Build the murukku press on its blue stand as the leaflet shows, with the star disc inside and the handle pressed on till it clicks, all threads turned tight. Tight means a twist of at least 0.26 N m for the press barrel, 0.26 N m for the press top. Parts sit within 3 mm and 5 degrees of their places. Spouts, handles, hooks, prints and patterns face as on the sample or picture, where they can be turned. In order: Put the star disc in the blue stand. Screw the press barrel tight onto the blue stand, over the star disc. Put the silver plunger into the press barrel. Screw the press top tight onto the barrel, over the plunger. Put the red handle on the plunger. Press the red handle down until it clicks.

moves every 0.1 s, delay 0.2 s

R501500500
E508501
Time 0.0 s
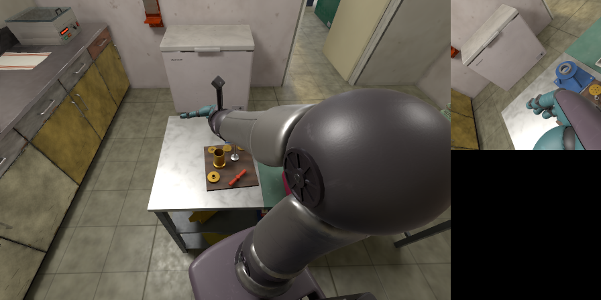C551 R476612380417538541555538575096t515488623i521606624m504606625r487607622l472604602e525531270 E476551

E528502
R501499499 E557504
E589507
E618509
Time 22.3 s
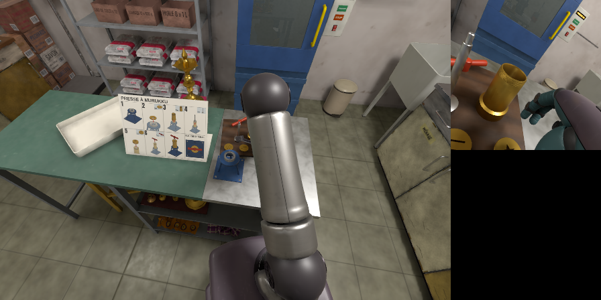C552 R544688404501595531539471587062t515509624i524585625m506586625r490540566l479539559e521566333 E494552

R500513505477501501500t500501500i501500500m500499500
R499515504475501502500t500511499i500496500m500495499r500500499l500500499
R499514503481500501500t499500500i500499500m501499500r499500500l500500501
R499512501489500501500t500510499i499494499m500494499r500500499l500500499
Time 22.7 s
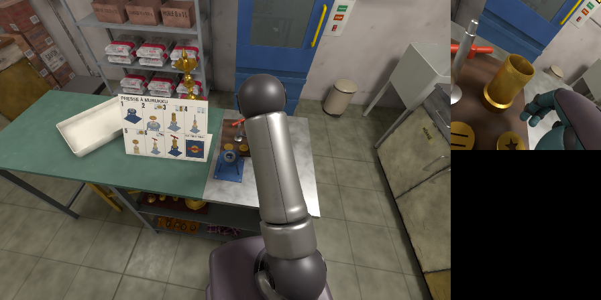C552 R544692405501599510541490591054t515513624i524582626m506582625r490540566l479539559e518567333 E494552

R500509499t500496500i500501500m500501500r500500501l500500501
R501507499i500501500m500501500
hold
R501502500500500500500
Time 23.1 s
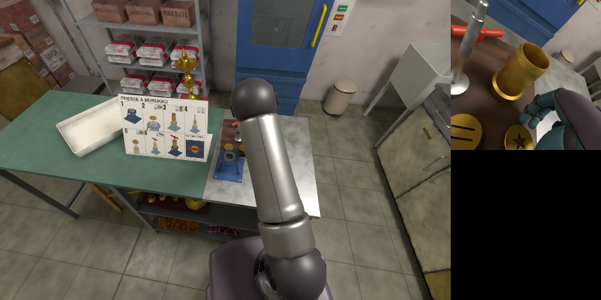C552 R544696405500600500541500591049t515516624i524579625m506579625r490540566l478539560e516570334 E494552

hold
hold
R500499499t500505500i500495500m500495500
R500499499500499500500
Rt500505500i500495500
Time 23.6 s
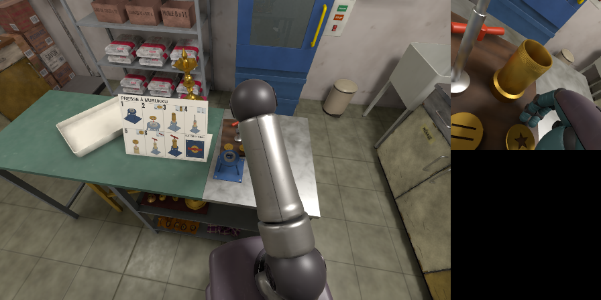C552 R544697405500600500541500591052t515513624i524580625m506580625r490540566l478539560e516571334 E494552

Rt500504500i500495500m500495500
Rt500499500i500495500
Rt500499500i500499500m500501500
Rt500505500i500499500m500500499r500500499l501500499
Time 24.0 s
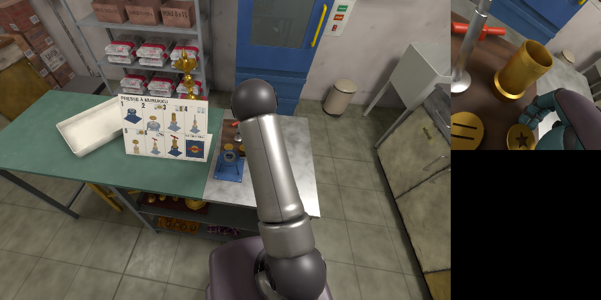C552 R544697405500600500540500592042t515518624i524574626m506575625r490540566l478539560e517570334 E494552

Rt501510499m500498499r500500497l501500497
Rt501508499i500497499
R501498499t500507499i499495499m500496500r500500497
R501492499500499500500i499494499r500500497l500500497
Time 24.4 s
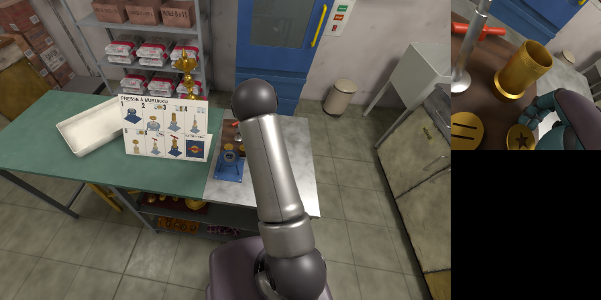C552 R544697405500600500540500592041t515519624i524574626m506575625r490540565l479539558e517570334 E494552

R500484498m500496499r500500497
R496474496500498500500r500500497
R491466492500496500500r500500497l500501498
R480459485500493500500
